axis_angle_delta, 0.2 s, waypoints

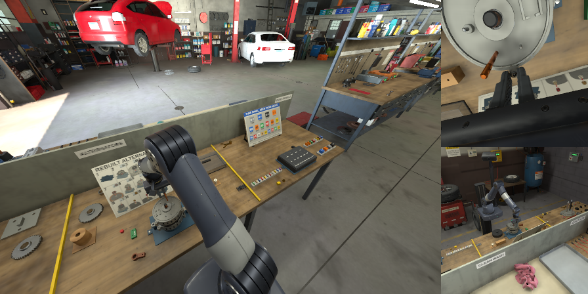R 546 154 147, 0 0 -100, -2 100 0, 12. Base. Camera 16 111 821, 67 -39 -63, -50 -87 0

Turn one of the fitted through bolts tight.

position: 0.4 0.2 0.0; rotation: 0.00 0.01 1.00 12.0
base: 0.0 0.0 0.0
